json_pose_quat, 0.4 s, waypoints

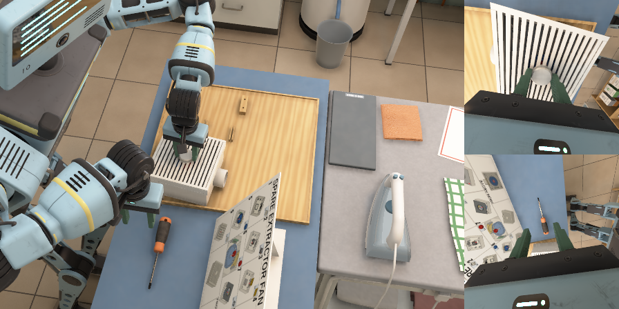R 388 -258 291, 0 0 -100, -100 -5 0, 46. L 406 73 111, -1 1 -100, -100 7 1, 39. Base. Camera 686 -894 1434, -9 60 -80, 98 21 4
{"right": {"position": [0.388, -0.258, 0.291], "rotation": [0.003, 0.726, -0.688, 0.000], "gripper": 0.046}, "left": {"position": [0.406, 0.073, 0.111], "rotation": [0.001, -0.682, 0.731, 0.005], "gripper": 0.039}, "base": [0.000, 0.000, 0.000]}

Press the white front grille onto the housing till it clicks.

{"right": {"position": [0.388, -0.258, 0.290]}, "left": {"position": [0.406, 0.073, 0.102], "gripper": 0.029}}
